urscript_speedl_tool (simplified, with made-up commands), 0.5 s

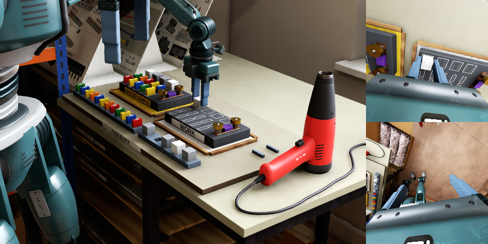R -76 242 844, 0 100 0, -26 0 -96, 110. L 55 639 1645, -1 100 0, 58 1 -81, 30. Base. Camera 1491, 0 40 92, 100 -1 0

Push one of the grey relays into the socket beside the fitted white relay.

right: speedl(in_tool([0.000, 0.000, 0.000, 0.00, 0.00, 0.00]), a=5)
right: rq_move(0)
left: speedl(in_tool([-0.007, 0.000, -0.047, 0.00, 0.00, 0.00]), a=5)
left: rq_move(179)
set_base([0.000, 0.000, 0.000])
